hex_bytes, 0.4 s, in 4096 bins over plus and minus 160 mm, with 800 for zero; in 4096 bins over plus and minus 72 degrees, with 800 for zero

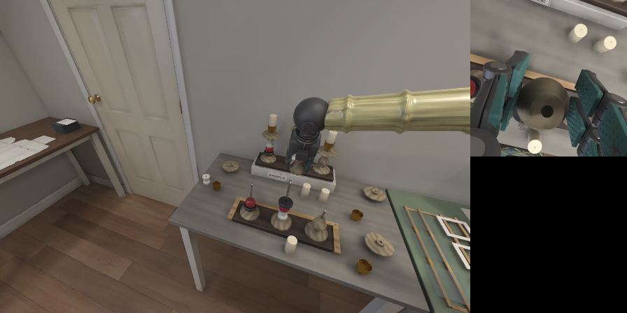R 219 398 525, 14 91 38, 94 0 -34, 49. Base. Camera 694, 0 58 82, 100 0 0

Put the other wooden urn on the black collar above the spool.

67676E7B5800800800A6C800800800
